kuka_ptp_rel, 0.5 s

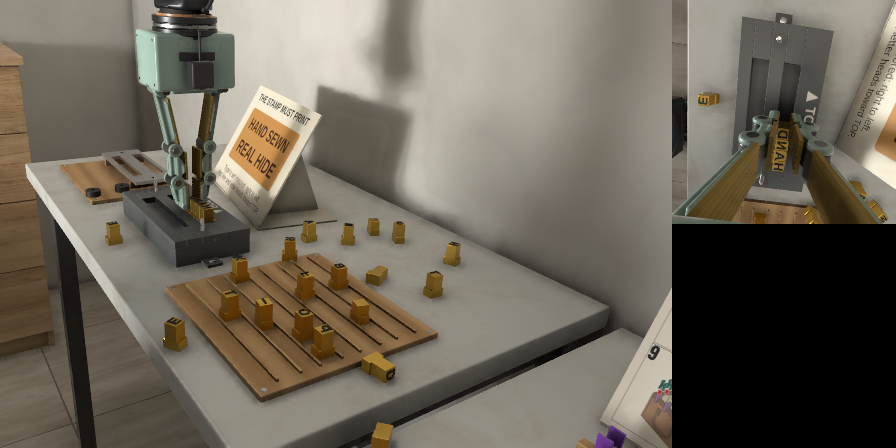R joints -24 49 95 0 35 -66, 788 344 61, 0 0 -100, 100 0 0, 15. Torso joints 148. Camera 450 -512 369, 55 75 -36, 82 -57 6

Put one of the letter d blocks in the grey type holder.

PTP_REL {A1 0.01, A2 -0.15, A3 -0.04, A4 -0.09, A5 0.28, A6 0.08}
GRIP(30.5)
